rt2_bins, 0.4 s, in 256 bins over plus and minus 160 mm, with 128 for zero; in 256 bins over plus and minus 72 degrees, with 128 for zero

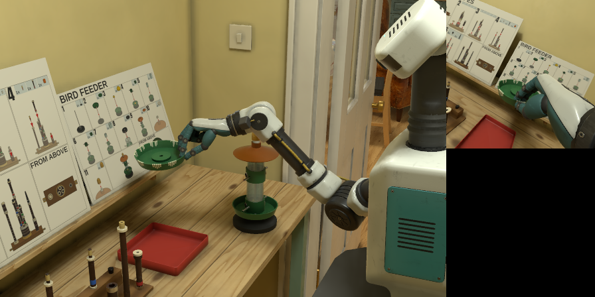R 636 -277 1060, 45 36 -82, 84 12 52, 0, tips 14 41 123, 24 52 126, 6 53 125, -10 43 56, -22 41 51. Base. Camera -86 939 1623, 42 -83 -36, -89 -45 0

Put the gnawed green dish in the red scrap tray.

0 127 124 128 128 128 128 255 128 128 128 128 128 128 128 128 128 128 128 128 128 128 128 135 146 128
